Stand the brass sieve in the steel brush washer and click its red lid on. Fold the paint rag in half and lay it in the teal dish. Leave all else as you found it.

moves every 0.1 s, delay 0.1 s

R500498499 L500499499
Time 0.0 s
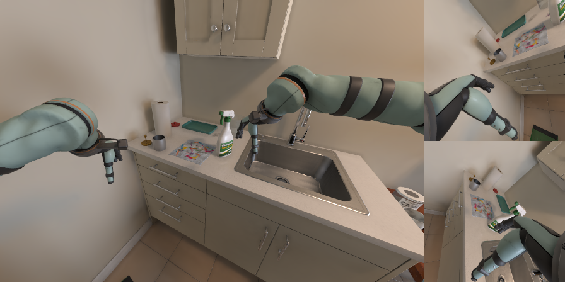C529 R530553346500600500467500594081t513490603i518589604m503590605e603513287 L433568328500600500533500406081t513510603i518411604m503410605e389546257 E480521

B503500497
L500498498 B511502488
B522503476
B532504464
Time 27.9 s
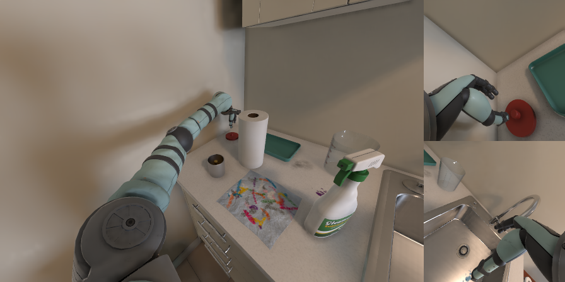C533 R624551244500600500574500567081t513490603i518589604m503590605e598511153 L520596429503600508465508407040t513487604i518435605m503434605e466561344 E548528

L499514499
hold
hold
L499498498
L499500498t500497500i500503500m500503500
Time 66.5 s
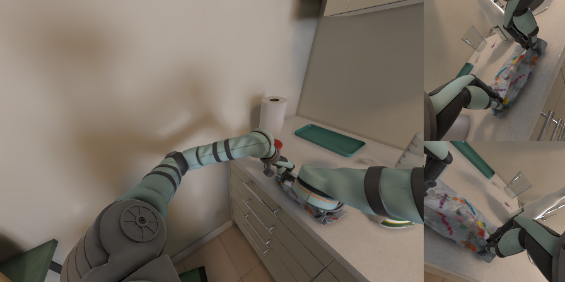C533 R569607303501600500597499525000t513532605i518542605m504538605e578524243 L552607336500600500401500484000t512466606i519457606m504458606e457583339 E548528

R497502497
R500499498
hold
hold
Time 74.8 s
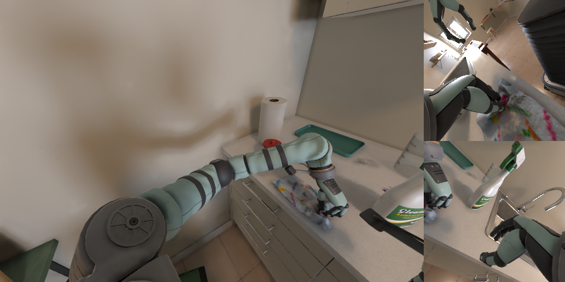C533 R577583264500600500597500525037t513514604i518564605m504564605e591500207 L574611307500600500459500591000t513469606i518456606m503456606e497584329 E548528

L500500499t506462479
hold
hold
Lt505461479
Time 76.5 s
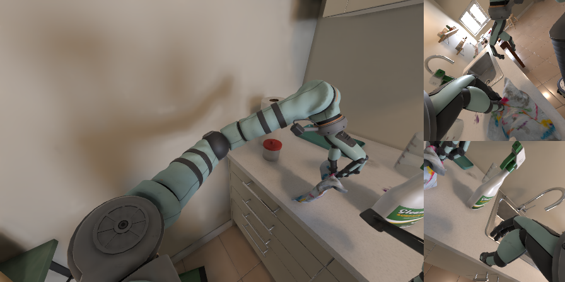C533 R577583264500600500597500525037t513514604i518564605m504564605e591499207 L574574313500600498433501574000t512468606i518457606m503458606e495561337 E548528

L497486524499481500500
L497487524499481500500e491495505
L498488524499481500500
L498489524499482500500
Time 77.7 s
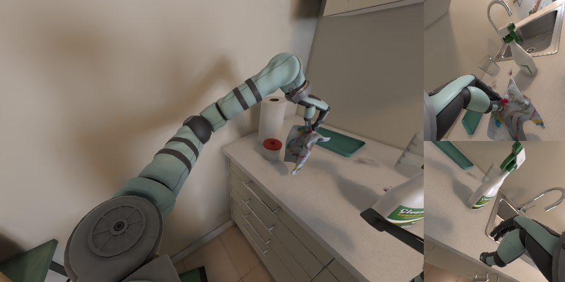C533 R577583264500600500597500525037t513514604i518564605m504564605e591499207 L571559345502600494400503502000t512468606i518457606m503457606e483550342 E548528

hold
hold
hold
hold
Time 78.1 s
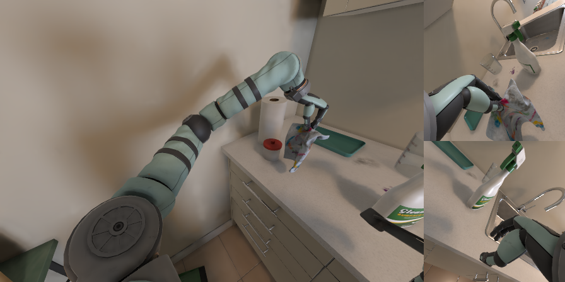C533 R577583264500600500597500525037t513514604i518564605m504564605e591499207 L571558345503600494400503500000t512468606i518457606m503457606e482549342 E548528

hold
L500498498
hold
L500499498
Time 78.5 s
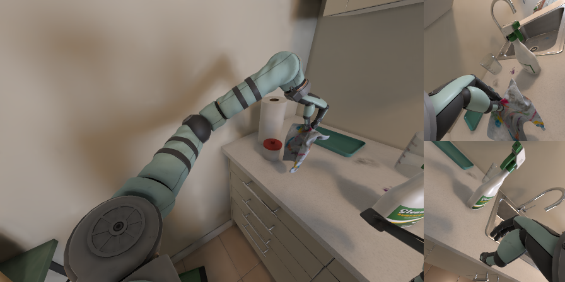C533 R577583264500600500597500525037t513514604i518564605m504564605e591499207 L571558345503600494400503500000t512468606i518457606m503457606e482549342 E548528

hold
hold
hold
hold
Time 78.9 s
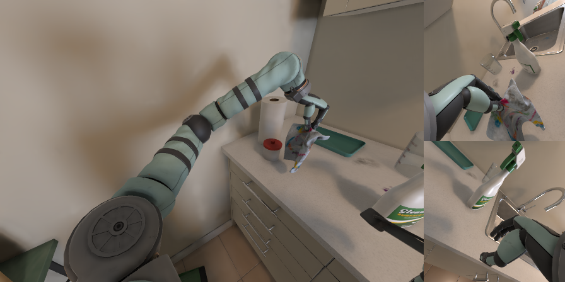C533 R577583264500600500597500525037t513514604i518564605m504564605e591499207 L571559345503600494400503500000t512468606i518457606m503457606e483549342 E548528

hold
hold
hold
hold
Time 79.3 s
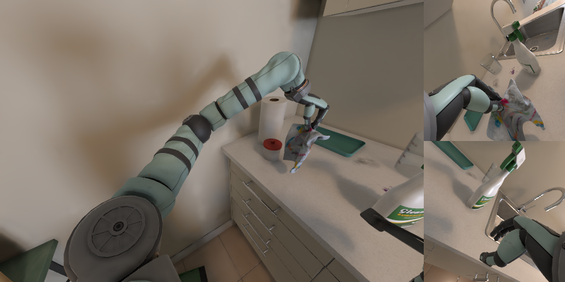C533 R577583264500600500597500525037t513514604i518564605m504564605e591499207 L571559345503600494400503500000t512468606i518457606m503457606e483549342 E548528

hold
hold
hold
B505500494
B515501480
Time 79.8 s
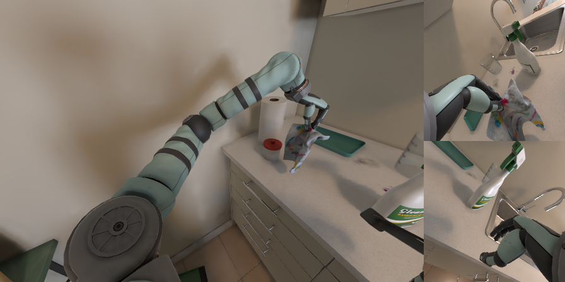C533 R577583264500600500597500525037t513514604i518564605m504564605e592499207 L571559345503600494400503500000t512468606i518457606m503457606e484549343 E548528

B528502463
L505502502 B539503449
B546502440
B549502437
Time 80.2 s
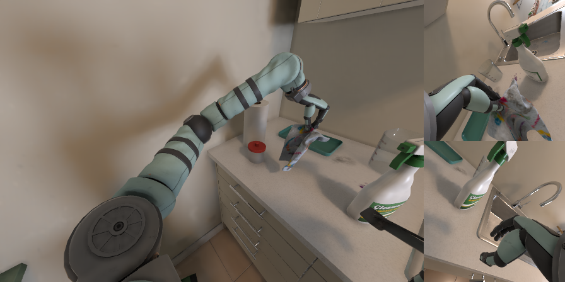C533 R578583264501600500597499525037t513514604i518564605m504564605e593500208 L572558346503600494400503500000t512468606i518457606m503457606e485549343 E548528

B547502440
B540502448
B529502461
B517501477
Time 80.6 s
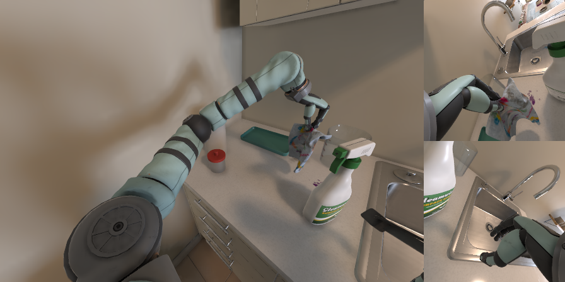C534 R576583263500600500597500525037t513514604i518564605m504564605e590499205 L571559344502600494400502500000t512468606i518457606m503457606e483548342 E548528

hold
hold
hold
hold
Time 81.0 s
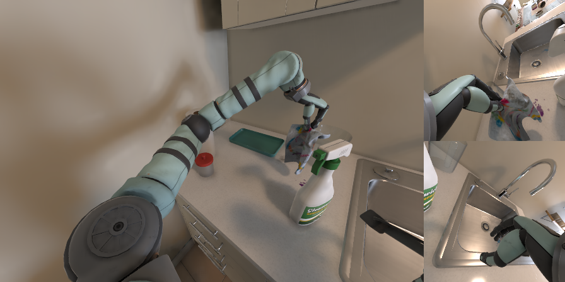C533 R576583263501600500597499525037t513514604i518564605m504564605e591499206 L570558345503600494400503500000t512468606i518457606m503457606e481549342 E548528

hold
hold
hold
hold
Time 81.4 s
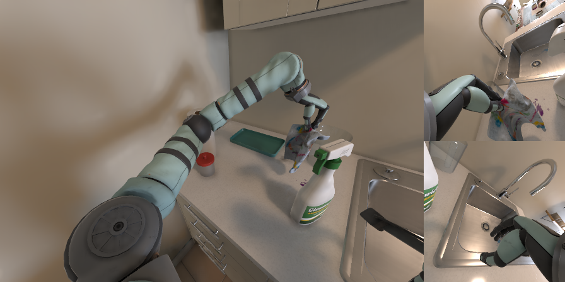C533 R577583264500600500597500525037t513514604i518564605m504564605e591499206 L571559345502600494400502500000t512468606i518457606m503457606e482549342 E548528

hold
hold
hold
L500499502498495500500
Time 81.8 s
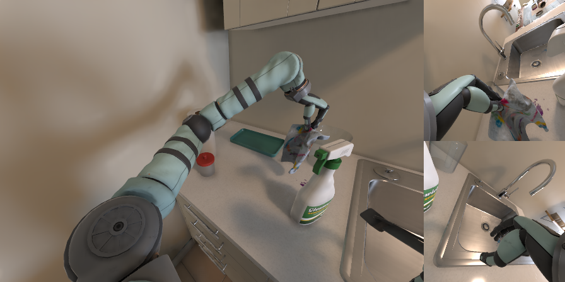C533 R577583264501600500597499525037t513514604i518564605m504564605e591499207 L571558345503600494400503500000t512468606i518457606m503457606e483549342 E548528

L499499505497490499500
L498499508496487499500
L498498510495484499500
L498498511494483499500
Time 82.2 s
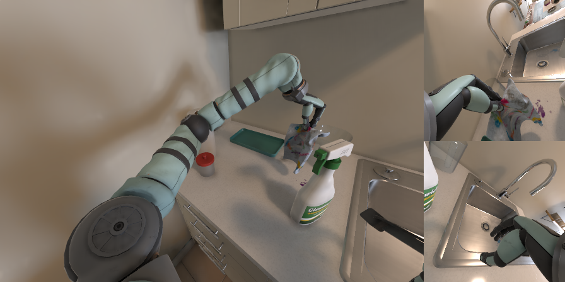C533 R577583264500600500597500525037t513514604i518564605m504564605e591499207 L571559348504599490401503487000t512468606i518457606m503457606e481549342 E548528

L499499511494483499500
L499499511494482499500
L498498511494482499500
L498498510495483499500
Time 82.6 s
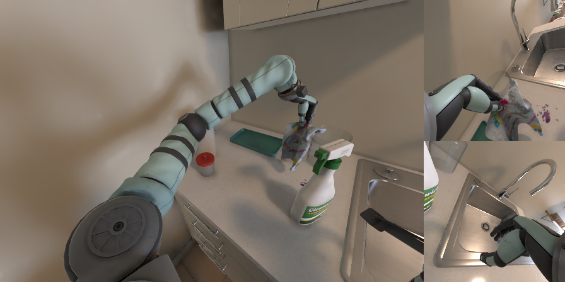C533 R577583264500600500597500525037t513514604i518564605m504564605e591499207 L571559354510598482409501457000t511468606i518457606m503457606e478547343 E548528

L498498510495483499500
L498498510494482499500
L498498510494482499500
L498498510495483499500
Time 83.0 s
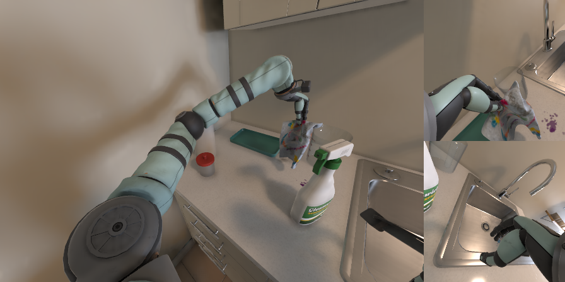C533 R577583264500600500597500525037t513514604i518564605m504564605e591499207 L570559359517596476424498435000t511467606i518457606m503457606e477545343 E548528

L498498510495483499500
L498498510494482499500
L498498511494482499500
L498498510495483499500
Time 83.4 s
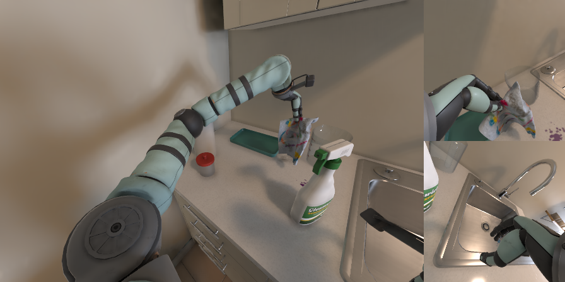C533 R577583264500600500597500525037t513514604i518564605m504564605e591499207 L570559363524593474441493419000t511467606i518457606m503457606e477544343 E548528

L498498510495483499500
L498498510494482499500
L498498510494482499500
L498498510495483499500
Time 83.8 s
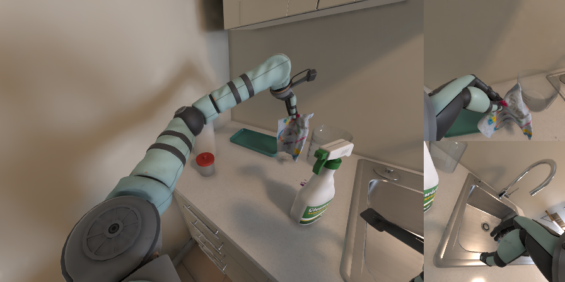C533 R577583264500600500597500525037t513514604i518564605m504564605e591499207 L569558369534590473468484407000t510467606i518457606m503457606e478541342 E548528

L499498509495483499500
L499498509495482499500
L498498509494482499500
L498499509494483499500
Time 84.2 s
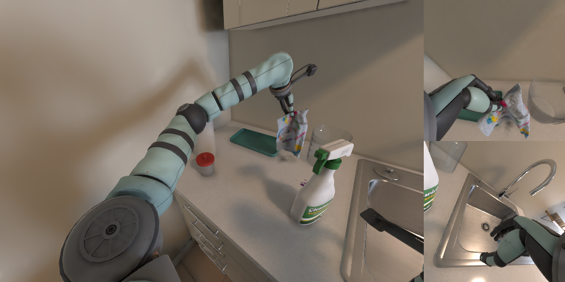C533 R577583264500600500597500525037t513514604i518564605m504564605e591499207 L569558374542588475490477403000t510467605i518457606m503457606e480540342 E548528

L498499510495483499500
L498499510495483499500
L498499509494482499500
L498499509494482499500m502514492
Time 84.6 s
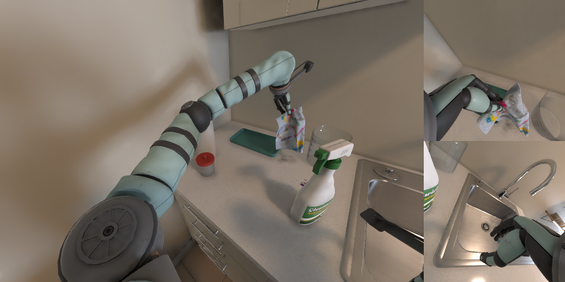C533 R577583264500600500597500525037t513514604i518564605m504564605e591499207 L569559379549585479515469406000t510467605i518458606m503456606e484538340 E548528

L499500509495483499500
L499500509495483499500
L498501508494482499500
L498502508494482499500
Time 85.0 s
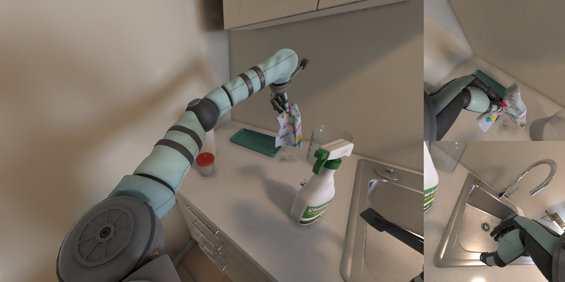C533 R577583264500600500597500525037t513514604i518564605m504564605e591499207 L569559385556582487541459419000t509467605i518458606m502456606e491536338 E548528

L498504506495483499500
L499505503496486499500
L499504501497490499500
L499501499499495500500
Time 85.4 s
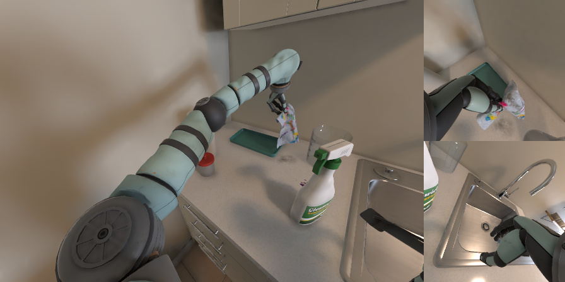C533 R577583264500600500597500525037t513514604i518564605m504564605e591499207 L568562388559580494558452434000t509467605i518458605m502456606e495536335 E548528

hold
hold
hold
hold
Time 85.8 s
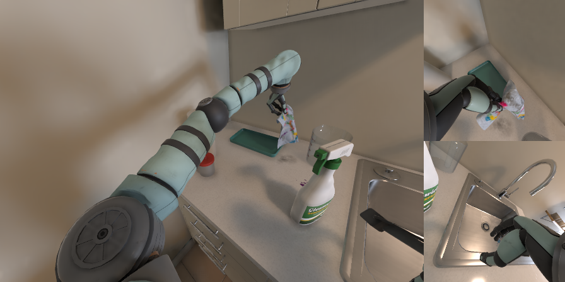C533 R577583264500600500597500525037t513514604i518564605m504564605e591499207 L568562388559580495560452436000t509467605i518458605m502456606e496536335 E548528

hold
hold
L492508504502500502500
L485517511504501504500
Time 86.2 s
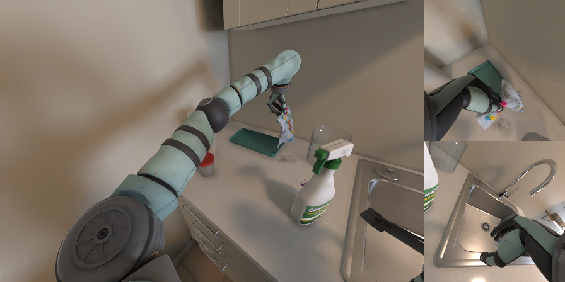C533 R577583264500600500597500525037t513514604i518564605m504564605e591499207 L568562388559580495560452436000t509467605i518458605m502456606e496536335 E548528

L480522517505501506500
L476525521507501508500
L475527523508502508500
L475527523508501508500
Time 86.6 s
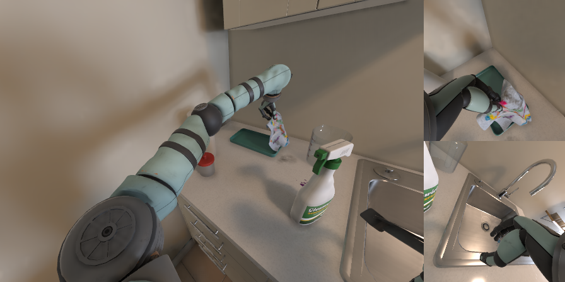C533 R577583264500600500597500525037t513514604i518564605m504564605e591499207 L559574397551586502563465431000t509467605i518458605m502456606e489542339 E548528

L477528521509501509500
L478529520509501509500
L480528518508501507500
L483526515507501507500
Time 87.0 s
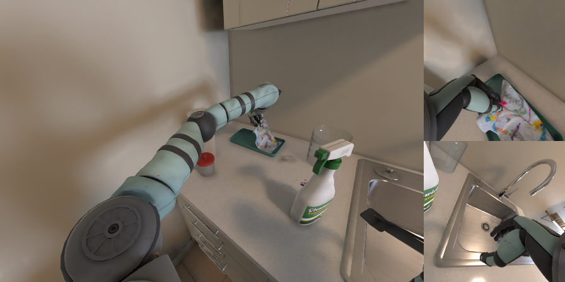C533 R577583264500600500597500525037t513514604i518564605m504564605e591499207 L550586407540591511565480427000t509467605i518458605m502456606e486547341 E548528

L485524512507501507500
L486523511506501506500
L487522511506501505500
L488523510506501505500
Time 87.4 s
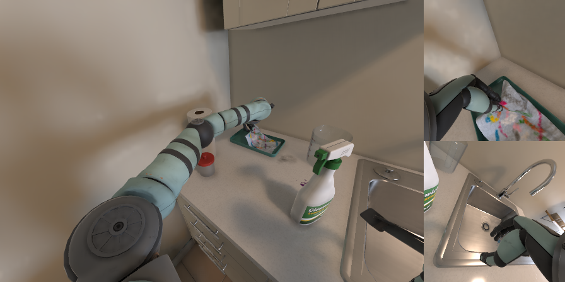C533 R577583264500600500597500525037t513514604i518564605m504564605e591499207 L542599415531593520565495424000t509467605i518458605m502456606e484555342 E548528

L489521508506501505500
L491517507505500504500
L494509503503500503500
L498501499501500501500
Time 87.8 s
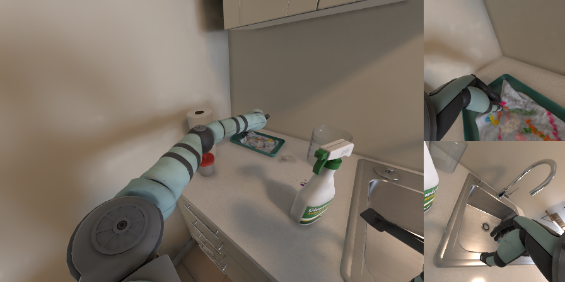C533 R577583263500600500597500525037t513514604i518564605m504564605e591499207 L538609419524593527564505423000t509467605i518458605m502456606e484559341 E548528

hold
hold
hold
L499499500t507467483i497519490m502511494
L499499501t505486494i499501499m501499498
